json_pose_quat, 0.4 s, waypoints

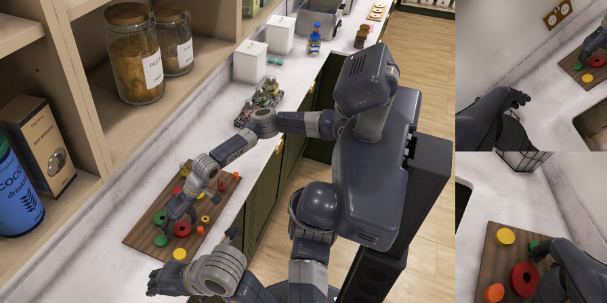R 490 182 35, 0 0 -100, 49 87 0, 71, tips 15 4 124, 23 90 125, 6 90 125, -10 40 66, -22 39 60. L 299 458 259, 0 0 -100, -100 0 0, 96, tips 15 12 123, 21 -106 124, 4 -106 125, -13 -107 122, -28 -104 102. Base. Camera 37 760 1047, 32 -66 -68, -90 -44 0
{"right": {"position": [0.490, 0.182, 0.035], "rotation": [0.000, 0.254, 0.967, 0.001], "gripper": 0.071, "thumb": [0.015, 0.004, 0.124], "index": [0.023, 0.090, 0.125], "middle": [0.006, 0.090, 0.125], "ring": [-0.010, 0.040, 0.066], "little": [-0.022, 0.039, 0.060]}, "left": {"position": [0.299, 0.458, 0.259], "rotation": [0.001, 0.707, -0.707, -0.001], "gripper": 0.096, "thumb": [0.015, 0.012, 0.123], "index": [0.021, -0.106, 0.124], "middle": [0.004, -0.106, 0.125], "ring": [-0.013, -0.107, 0.122], "little": [-0.028, -0.104, 0.102]}, "base": [0.000, 0.000, 0.000]}

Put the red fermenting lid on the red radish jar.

{"right": {"position": [0.491, 0.181, 0.026], "rotation": [0.001, 0.254, 0.967, 0.001], "gripper": 0.059, "thumb": [0.015, 0.010, 0.124], "index": [0.023, 0.083, 0.125], "middle": [0.007, 0.083, 0.125], "ring": [-0.010, 0.039, 0.066], "little": [-0.021, 0.039, 0.060]}}
